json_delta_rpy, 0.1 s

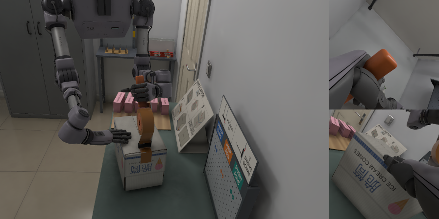R 524 -90 1014, -4 28 -96, -18 94 28, 35, tips 56 103 74, 31 147 91, 5 159 95, -20 148 93, -44 123 85. L 513 -7 1299, -8 -100 -1, -85 7 -53, 6, tips 15 -10 124, 20 -33 77, 5 -30 77, -10 -25 73, -24 -27 76. Base. Camera 1408 -264 1803, -76 37 -53, 39 92 8

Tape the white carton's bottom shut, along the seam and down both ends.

{"right": {"grip": 0.20}, "left": {"position": {"x": -5.5, "y": 0.6, "z": -1.0}, "rotation": {"roll": 0.1, "pitch": -0.3, "yaw": -0.2}}}
